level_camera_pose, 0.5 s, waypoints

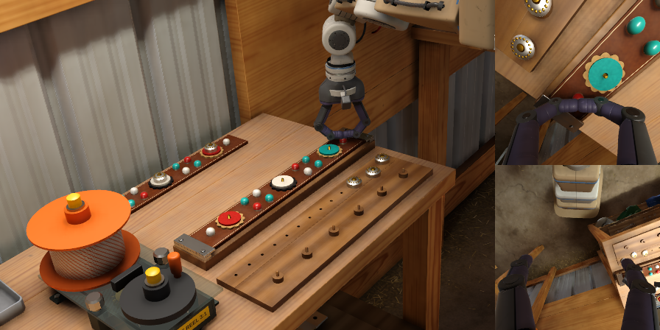R 468 414 1163, 0 100 0, -93 0 -38, 126, tips 0 -74 146, 0 74 147. L 127 685 1274, 0 100 0, -100 0 -4, 0, tips 0 7 125, 0 -5 126. Base. Camera 717, -6 49 87, 99 11 0
R617603541500600500407500462126t500500500i500500500 L532671568500600500400500496000t500500500i500500500 B500500500

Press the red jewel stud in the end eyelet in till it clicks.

R616603541500600500407500462126 L535666565500600500400500496036t500521506i500478505
